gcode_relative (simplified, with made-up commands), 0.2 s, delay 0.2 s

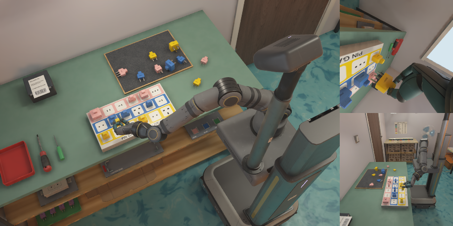R 348 577 142, 94 1 -34, -1 100 0, 3, tips 13 26 104, 13 50 105, 4 34 54. Base. Camera -426 690 1415, 47 -22 -85, -46 -89 -3

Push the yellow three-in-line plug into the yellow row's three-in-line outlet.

G91 G1 X-0.4 Y-0.7 Z0.6 A0.0 B0.0 C0.0 S0.0
M100 (base) 0.4 1.0 -0.2
